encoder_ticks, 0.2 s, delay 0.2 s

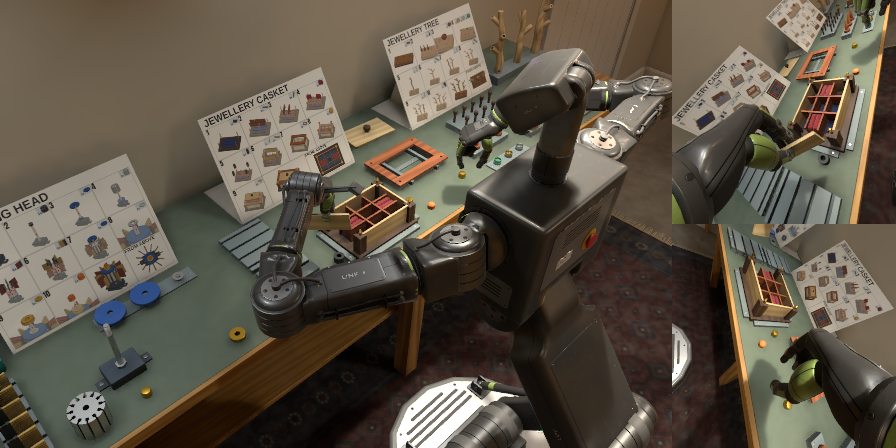R joints 102 88 -110 126 95 -47 -16, 373 -284 128, 2 1 -100, 65 76 2, 18, tips 15 24 124, 16 70 126, 6 43 74, -10 40 66, -22 39 59. L joints 79 66 -78 119 85 -49 9, 447 168 171, 3 -16 -99, -70 70 -13, 3, tips 15 -36 125, 24 -54 126, 6 -55 126, -9 -40 64, -21 -40 58. Torso joints 394. Base. Camera -391 886 1125, 56 -50 -67, -67 -74 -1
3210,3051,801,3479,3129,1518,1867,18,15,24,124,16,70,126,6,43,74,-10,40,66,-22,39,59,2943,2802,1162,3405,3020,1492,2155,3,15,-36,125,24,-54,126,6,-55,126,-9,-40,64,-21,-40,58,394,0,0,2048

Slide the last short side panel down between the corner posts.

3209,3052,801,3479,3130,1518,1867,18,15,24,124,16,70,126,6,44,74,-10,41,66,-21,39,59,2915,2705,1193,3280,3205,1482,1850,0,15,-39,124,24,-52,125,6,-53,125,-9,-40,64,-21,-40,58,394,0,0,2048
